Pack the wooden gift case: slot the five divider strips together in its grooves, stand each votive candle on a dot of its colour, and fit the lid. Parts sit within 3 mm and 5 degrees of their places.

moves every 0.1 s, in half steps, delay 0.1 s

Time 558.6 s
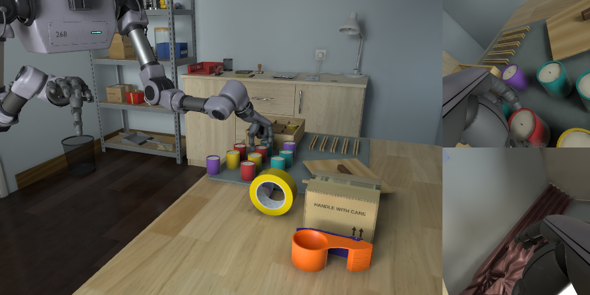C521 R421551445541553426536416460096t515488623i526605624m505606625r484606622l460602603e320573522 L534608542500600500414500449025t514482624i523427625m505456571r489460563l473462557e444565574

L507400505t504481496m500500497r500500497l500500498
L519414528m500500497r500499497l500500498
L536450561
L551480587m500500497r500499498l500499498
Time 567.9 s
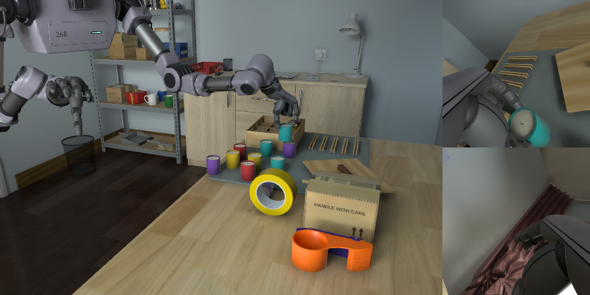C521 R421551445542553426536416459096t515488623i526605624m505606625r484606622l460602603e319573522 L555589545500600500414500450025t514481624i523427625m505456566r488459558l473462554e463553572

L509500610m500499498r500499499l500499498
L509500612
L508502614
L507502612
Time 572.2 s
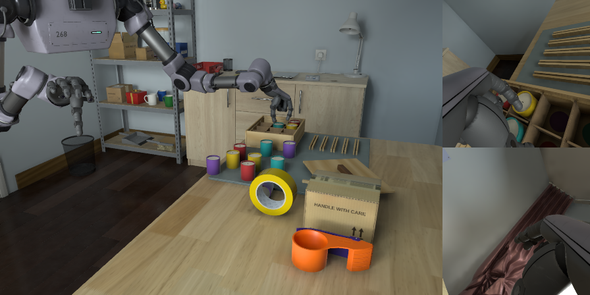C521 R421551445541553426535416459096t515488623i526605624m505606625r484606622l460602603e320573522 L561598597499600499414499450030t515485624i523423626m505457570r488459561l473462556e464560615

L503506393m500500502
L505506391r500500501
L503508391
L504514401500500498500
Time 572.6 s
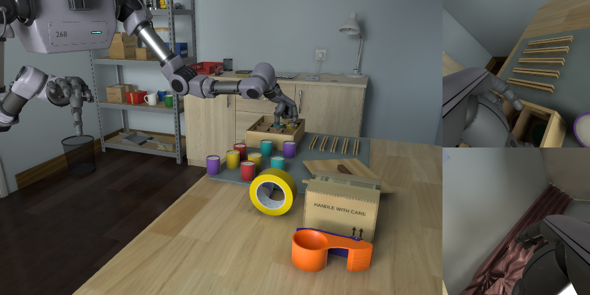C521 R421551445541553426535416460096t515488623i526605624m505606625r484606622l460602603e320573522 L561600572499600500414499450030t515485624i523423626m505456574r489460565l473463559e465559593

L502524423
L501526450
L500514480
hold
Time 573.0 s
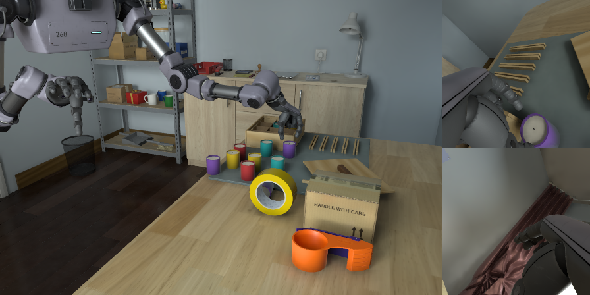C521 R421551445541553426535416460096t515488623i526605624m505606625r484606622l460602603e320573522 L562603555500600500414500450030t515485624i523423626m505457574r489460566l473463559e466554579

hold
L500500500
L500506500t500503500i500496500
L498514500
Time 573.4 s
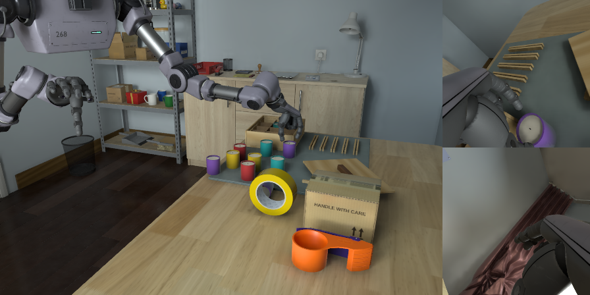C521 R421551445541553426536416460096t515488623i526605624m505606625r484606622l460602603e320573522 L562604555500600500414500450030t515485624i523423626m505457574r489460566l473463559e466553578

L498522500t500503500
L498526500
L500522498
hold
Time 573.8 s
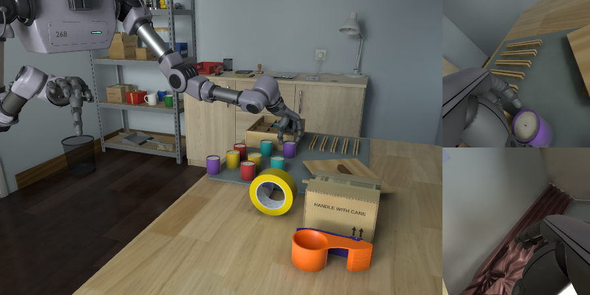C521 R421551445541553426536416460096t515488623i526605624m505606625r484606622l460602603e320573522 L562608555500600500414500450035t515488624i524419626m505457574r489460566l473463559e466553578

hold
hold
L500500502
hold
L500500504
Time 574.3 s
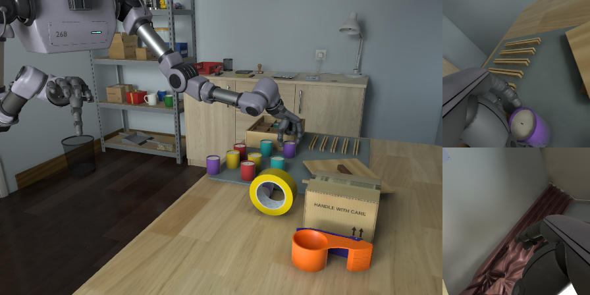C521 R421551445541553426536416460096t515488623i526605624m505606625r484606622l460602603e320573522 L562609555500600500414500450035t515488624i524419626m505457574r489460566l473463559e466553578

hold
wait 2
Lt500497500i500502500
Lt500494500i499505500
hold
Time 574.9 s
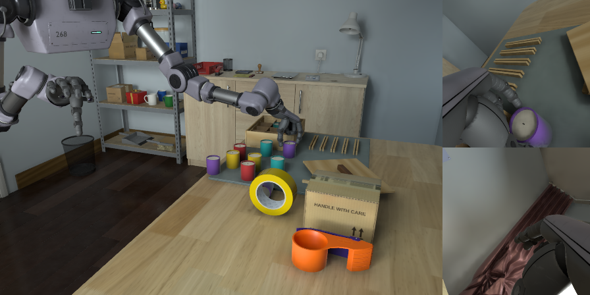C521 R421551445541553426536416460096t515488623i526605624m505606625r484606622l460602603e320573522 L562609555500600500414500450035t515488624i524419626m505457574r489460566l473463559e466554578

Lt500496500i499505500
Lt500501500i499505500
Li499505500
Lt501496499
Lt501487498i499509498m500500498r500500498l500499498
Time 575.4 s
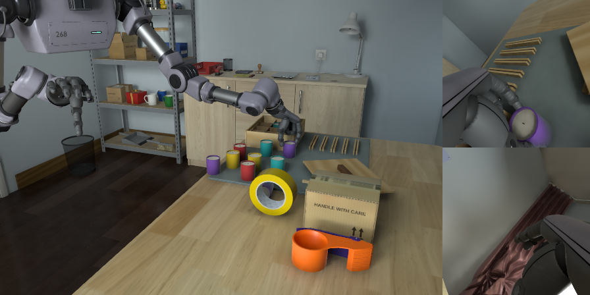C521 R421551445541553426536416460096t515488623i526605624m505606625r484606622l460602603e320573522 L562609555500600500414500450028t514485624i523426626m505457574r489460566l473463559e466554578

Lt502480497i499515496m500500497r500500497l500500497
Li499517496m500500497
L500494500t502480496i498519495m500500497r500500497l500500498
L500466500m500500497r500500497l500500498
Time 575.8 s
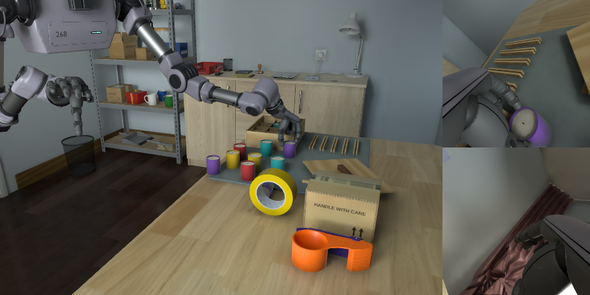C521 R421551445541553426536416460096t515488623i526605624m505606625r484606622l460602603e320573522 L562609555500600500414500450025t514482624i523427626m505456571r489460563l473462557e466554578

L500434502m500500497l500500498
L503406508t504481496m500500497r500500497l500500498
L504400522
L506428556m500500497r500499497l500499498
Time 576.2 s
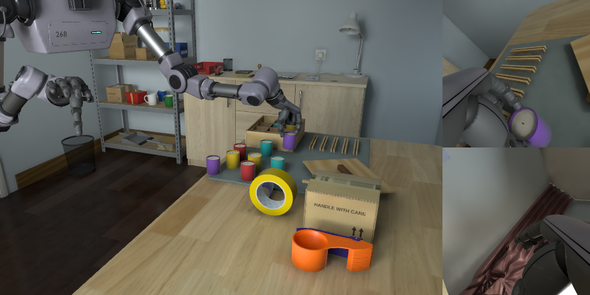C521 R421551445541553426536416460096t515488623i526605624m505606625r484606622l460602603e319573522 L562598556500600500414500450024t513481624i523427626m505456568r489460560l473462554e466554579

L505468592
L506494614m500500497r500499498l500499498
L506500618
L508500616
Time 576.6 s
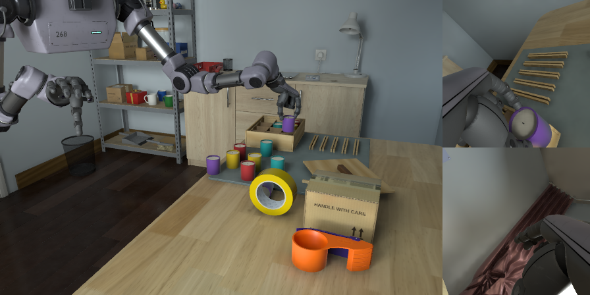C521 R421551445542553426536416459096t515488623i526605624m505606625r484606622l460602603e319573522 L563589568500600500414500449024t514481624i523427626m505456565r488459557l473462553e468557593

L508500614m500499499r500499499l500499499
L506500614
L506500614
L508500614
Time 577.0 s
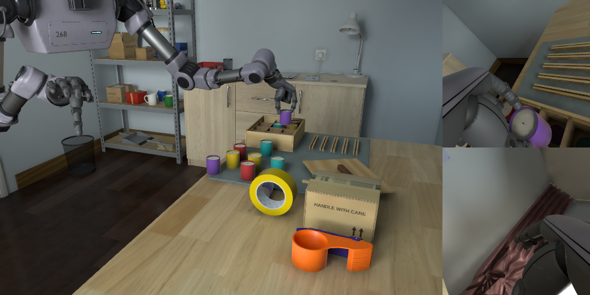C521 R421551445542553426536416459096t515488623i526605624m505606625r484606622l460602603e319573522 L564589595500600500414500450025t514481624i523427626m505456563r488458556l472460551e468557615

L507502610
L506506598
L504510578
L503508544
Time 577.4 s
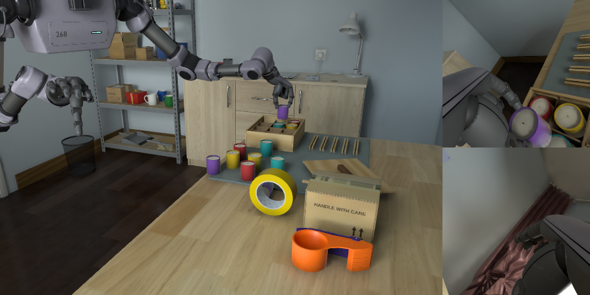C521 R421551445542553426536416459096t515488623i526605624m505606625r484606622l460602603e319573522 L565589615500600500414500450025t514481624i523427626m505455563r488457556l472460551e468550636

L502502516
hold
L500498500502500500500
hold
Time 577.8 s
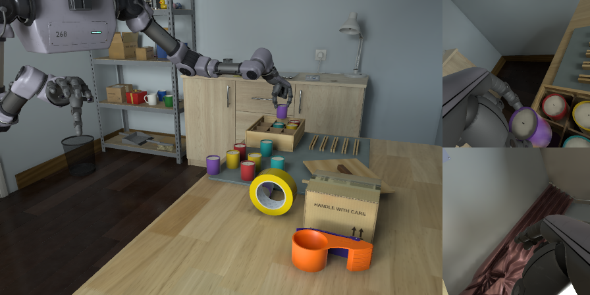C521 R421551445541553426536416460096t515488623i526605624m505606625r484606622l460602603e319573522 L566591623500600499414500450025t514481624i523427626m505455563r488457556l472460551e467548641

hold
hold
hold
L500500498
hold
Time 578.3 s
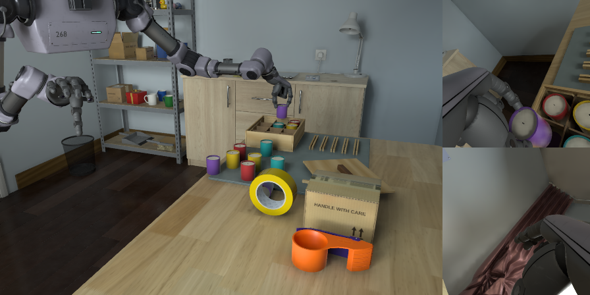C521 R421551445541553426536416460096t515488623i526605624m505606625r484606622l460602603e320573522 L566591623500600500414500450025t514481624i523427626m505455563r488457556l472460551e467548641

hold
hold
L500514502498500500500
L500530502496500498500
L500546502496500498500t504481497l500499500
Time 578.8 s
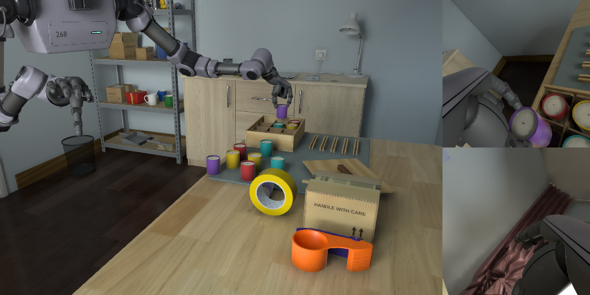C521 R421551445541553426536416460096t515488623i526605624m505606625r484606622l460602603e320573522 L566591623500600500414500450025t514481624i523427626m505455563r488457556l472460551e467548641

L500552500
L500550500
L500542500
L500532500
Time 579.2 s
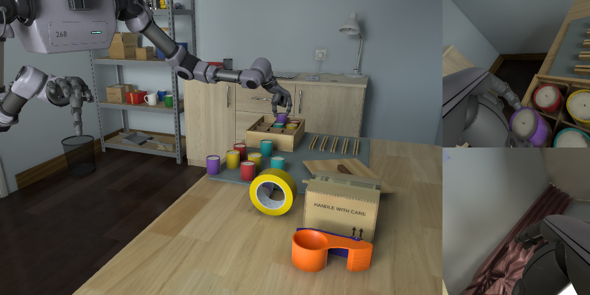C521 R421551445541553426536416460096t515488623i526605624m505606625r484606622l460602603e320573522 L566601623500600498414499450025t514481625i523427626m505455563r488457556l472459551e465552638

L500520500
L500512500
hold
L500502500
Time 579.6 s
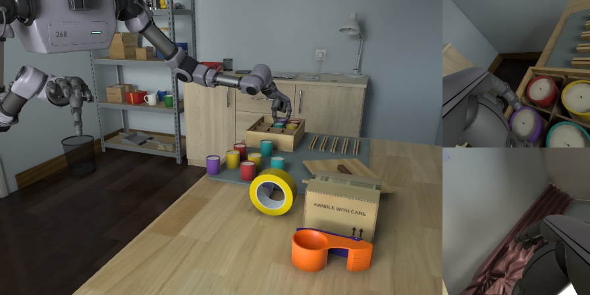C521 R421551445541553426536416460096t515488623i526605624m505606625r484606622l460602603e320573522 L566607623501600498414500450025t514481625i523427626m505455563r488457556l472459551e465553635

hold
hold
Lt504482496i499518495
Lt503486498i499513497
Lt501495499i500505499
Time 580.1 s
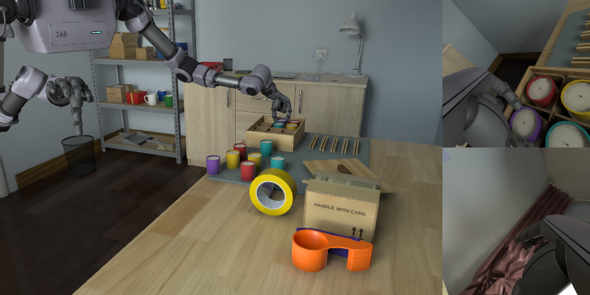C521 R421551445541553426536416460096t515488623i526605624m505606625r484606622l460602603e320573522 L566607623501600498414500450025t515481625i523427626m505455563r488457556l472459551e464553635

Lt499500500i500499500
Lt499500500
Lt499501500i500499500
L500502502t500501500i500499500
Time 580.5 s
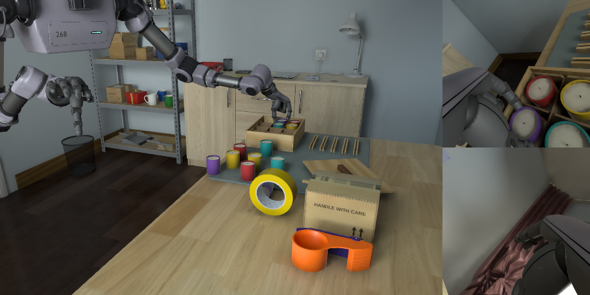C521 R421551445541553426536416460096t515488623i526605624m505606625r484606622l460602603e319573522 L566607623501600498414500450027t515483625i523426626m505455563r488457556l472459551e464553635

Lt500503500i501496500
Lt500504500
Li500495500
Lt499504500i501494501
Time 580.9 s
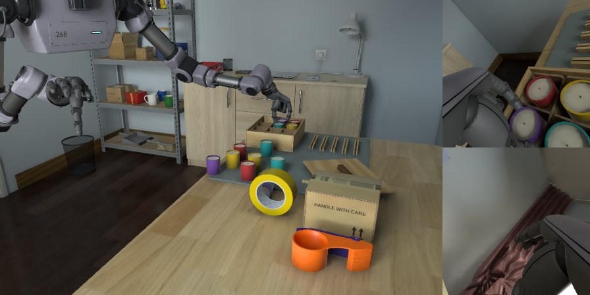C521 R421551445541553426536416460096t515488623i526605624m505606625r484606622l460602603e319573522 L566607623501600498414500450028t515484625i523426625m505455563r488457556l472459551e465553635

L500500502
L500490502i500493501
L498476500t498504500i501493500
L495458486i501494500
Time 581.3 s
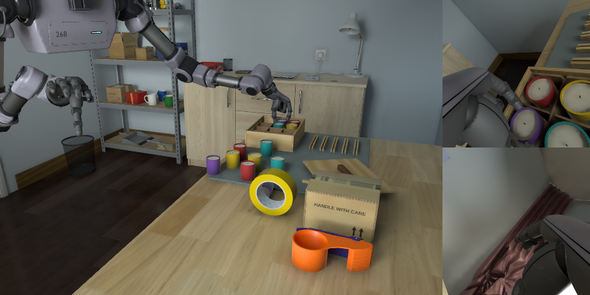C521 R421551445541553426536416460096t515488623i526605624m505606625r484606622l460602603e319573522 L566606623501600498414500450030t515485625i523424626m505455563r488457556l472459551e465553635

L489450467t500499500i500498500m500500501
L477468434t501498500i500502500m500501505r500502504l500502504
L467492409t501497500i500504500m500502507r500503506l501503505
L459506394500500502500m500501507r500503507l501502506
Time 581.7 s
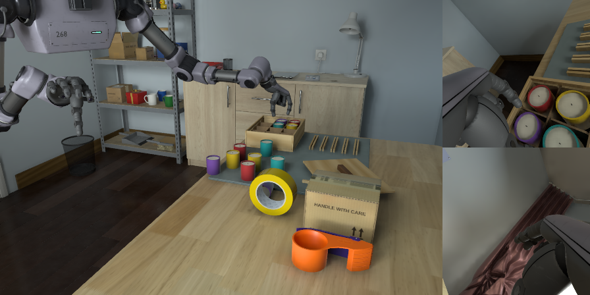C521 R421551446541553426535416459096t515488623i526605624m505606625r484606622l460602603e320573522 L563598617501600498414500450034t514487625i524419626m505456564r488458556l472460552e464553636

L459508394m500500506r500501506l500501504
L461506393t500499500m500499504l500500503
L461506393502500500500r500499503l500500502
L461506393m500500502
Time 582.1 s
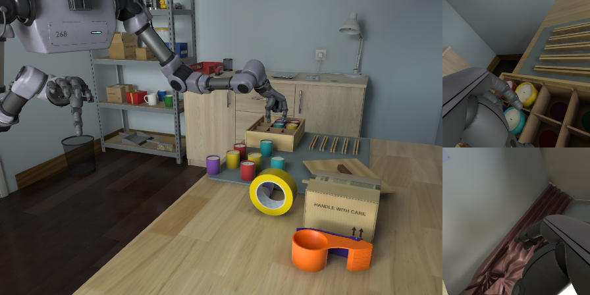C521 R421551445541553426535416460096t515488623i526605624m505606625r484606622l460602603e320573522 L555599595500600499414500450030t515485625i523423626m505457573r489461565l473462558e460562619

L461506395m500500501
L461508395500500502500
L464510401
L467516413
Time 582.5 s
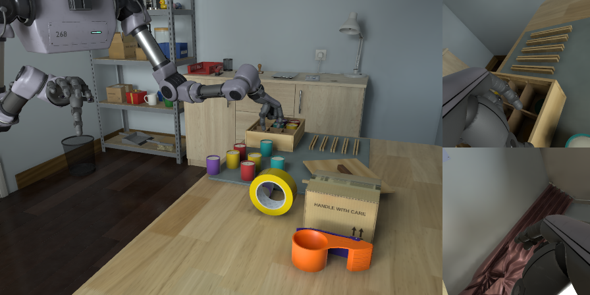C521 R421551445541553426535416460096t515488623i526605624m505606625r484606622l460602603e320573522 L548600576501600499414500449030t515485625i523423626m505457574r489460566l473462559e454567600

L475520432
L486516463
L495506488
hold
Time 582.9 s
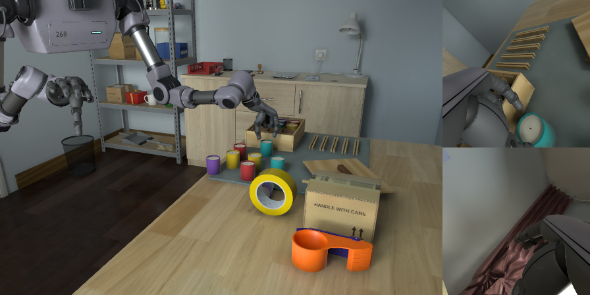C521 R420551445541553426536416460096t515488623i526605624m505606625r484606622l460602603e320573522 L541604559500600500414500449030t515485625i523423626m505456574r489460566l473462559e449567587

hold
L502510500t500501500i500499500
L502520502t500504500i500496500
L500526502
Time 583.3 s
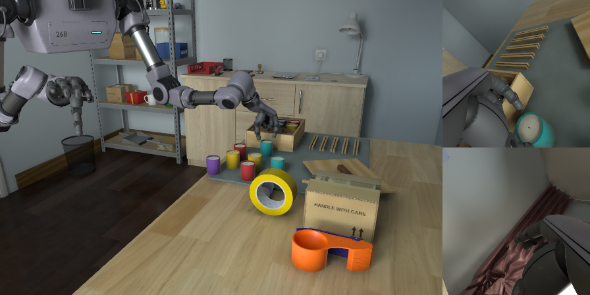C521 R421551445541553426536416460096t515488623i526605624m505606625r484606622l460602603e320573522 L541604559500600500414500449030t515485625i523423626m505456574r489460566l473462559e449567587

L500524502
L500516500
hold
hold
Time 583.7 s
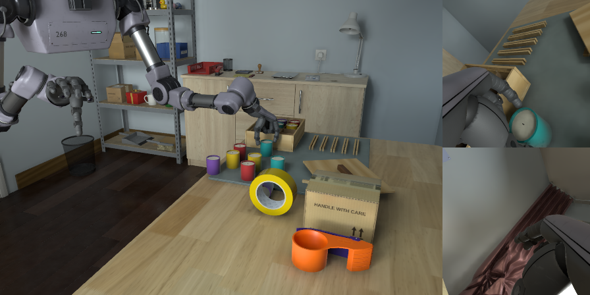C521 R421551445541553426536416460096t515488623i526605624m505606625r484606622l460602603e320573522 L541609559500600500414500449036t515488625i524419626m505456574r489460566l473462559e449567588

hold
Lt501496500i500504500
Lt500494500i499507500
Li499510500
Lt500496500i500505500
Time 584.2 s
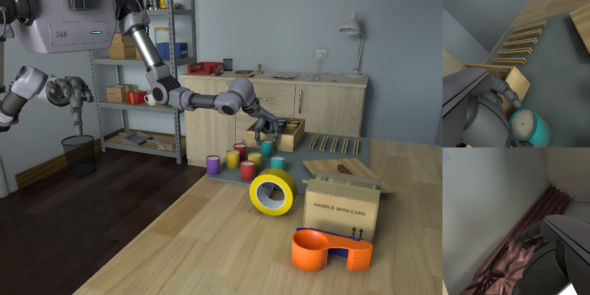C521 R421551445541553426536416460096t515488623i526605624m505606625r484606622l460602603e320573522 L542609559500600499414500449031t515485625i523422626m505456574r489460566l473462559e449567588

Lt500501500
Lt501494499i500507498m500500499r500500499
Lt501486498i499514497m500500497r500500497l500500497
Lt502481496i499518495
L500482500m500500497r500500497
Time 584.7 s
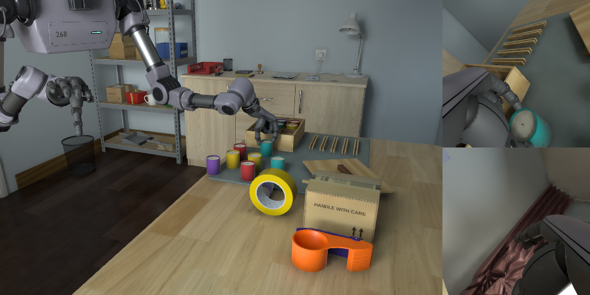C521 R421551445541553426536416460096t515488623i526605624m505606625r484606622l460602603e320573522 L541609559500600499414500450026t514483624i523428625m505456572r489460564l473462558e449567588

L500452500t502480496i498519495m500500497r500500497l500500498
L502420502m500500497l500500498
L503402508502500500500m500500497r500500497l500500498
L501414534t504481496m500500497r500499497l500499498
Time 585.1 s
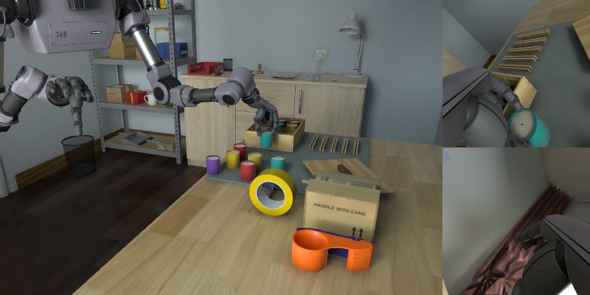C521 R421551445541553426536416460096t515488623i526605624m505606625r484606622l460602603e320573522 L541598560500600499414500450025t513482624i523428625m505456569r489460561l473462555e450567588

L499450570
L498482601m500500497r500499497l500499498
L500498613
L499500611
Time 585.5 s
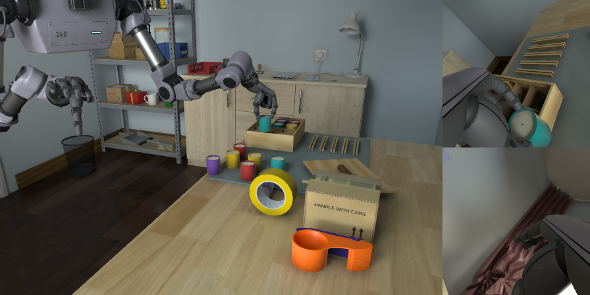C521 R421551445542553426536416460096t515488623i526605624m505606625r484606622l460602603e319573522 L541589572500600500414500449025t514482624i523428625m505456566r488459558l473461553e453567598

L499502611m500499498r500499499l500499499
L500504600
L501510586
L500510556
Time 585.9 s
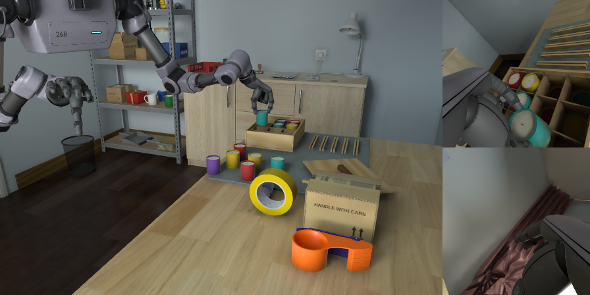C521 R421551445542553426536416459096t515488623i526605624m505606625r484606622l460602603e319573521 L541589594500600500414500450025t514482624i523428625m505455563r488458556l472460552e454564626

L498504524
L500500504
hold
hold
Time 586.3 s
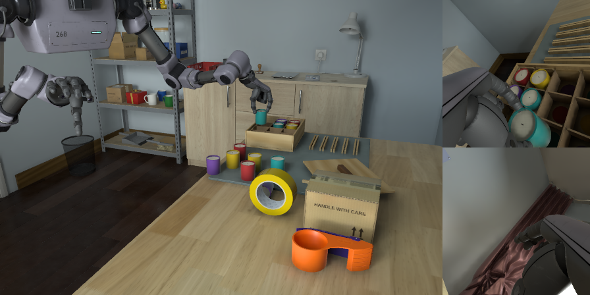C521 R421551445541553426536416460096t515488623i526605624m505606625r484606622l460602603e319573522 L541591601500600500414500450025t514482624i523428625m505455563r488458556l472460551e454560636

L500514502498500500500
L502530504496500500500
L500546502
L500552500
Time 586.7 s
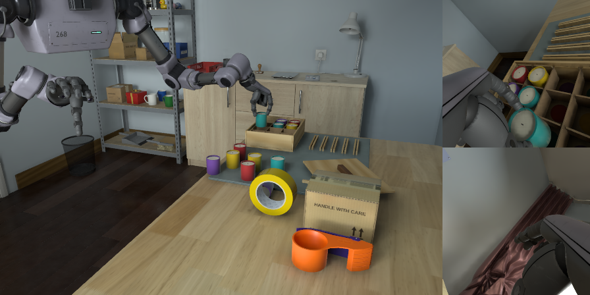C521 R421551445541553426536416460096t515488623i526605624m505606625r484606622l460602603e320573522 L542595602500600499414499449025t514482624i523428625m505455563r488458556l472460551e453561636

L500550500
L500542500
L500532502500500498500t504481497
L500520500
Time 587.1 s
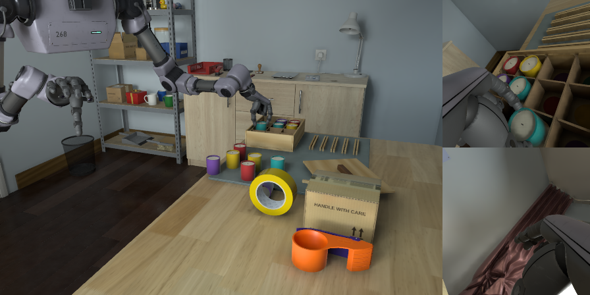C521 R421551445541553426536416460096t515488623i526605624m505606625r484606622l460602603e320573522 L542604602500600499414499450025t514482624i523428625m505455563r488458556l472460551e450563633

L500512500
L500506500
L500504500
L500502500
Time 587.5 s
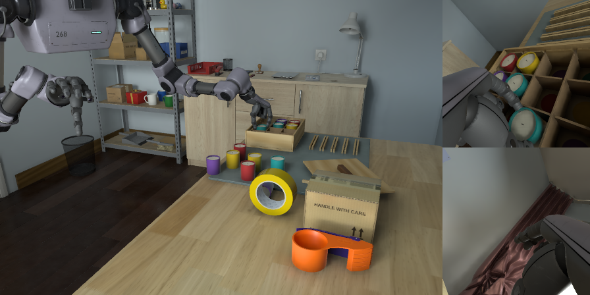C521 R421551445541553426536416460096t515488623i526605624m505606625r484606622l460602603e320573522 L542607602501600498414500450025t515482624i523428625m505455563r488458556l472460551e449564632

hold
hold
Lt502490499i499510498
Lt499500500i500501500
Lt500501500i500499500
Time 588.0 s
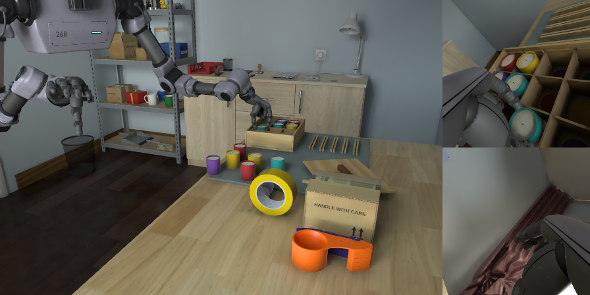C521 R421551445541553426536416460096t515488623i526605624m505606625r484606622l460602603e320573522 L542607602500600498414500449026t515482625i523427626m505455563r488458556l472460551e449564632

hold
Lt500501500i500500499
Lt500502500i500500499
Lt500504500i500498500
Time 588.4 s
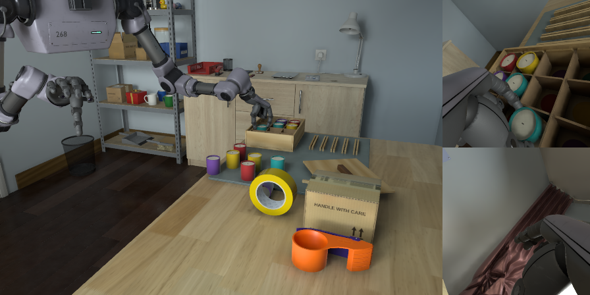C521 R421551445541553426536416460096t515488623i526605624m505606625r484606622l460602603e320573522 L542607602501600498414500449028t515483625i523425626m505455563r488458556l472460551e449564632

hold
L498494500t499504500
L498484500t499504500
L495468492500502500500t499504500
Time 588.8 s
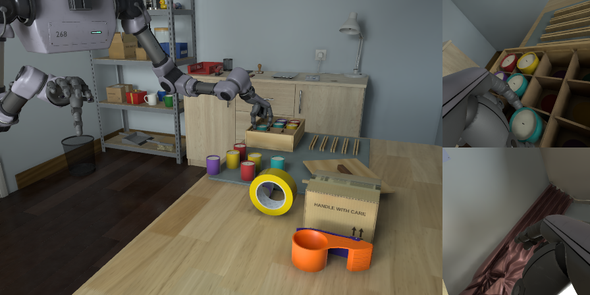C521 R421551445541553426536416460096t515488623i526605624m505606625r484606622l460602603e320573522 L542606602501600498414500450031t516485625i523423626m505455563r488458556l472460551e449564632

L490454477500504500500t499502500m500500501
L477458450500508500500t500498500m500501505r500502505l500501504
L464480421500512500500t500497500m500500506r500503506l501502505
L454500402502514502500t500497500m500500506r500502507l501502506
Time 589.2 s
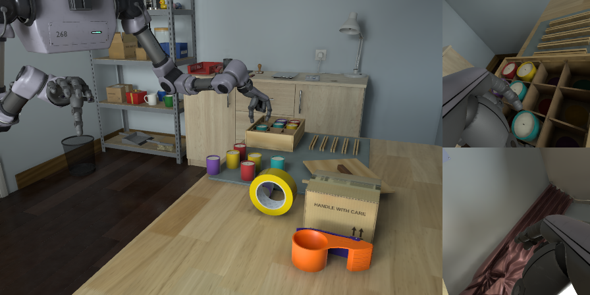C521 R421551445541553426535416459096t515488623i526605624m505606625r484606622l460602603e320573522 L539598595501600498412500453032t515487625i523423626m505456566r488459558l473461553e449565631

L451508396502516502500t500498500m500500506r500500505l500501504
L451508396500516500500m500501505r500500504l500500503
L451508398500516500500
L452508400500516500500m500500502l500500501
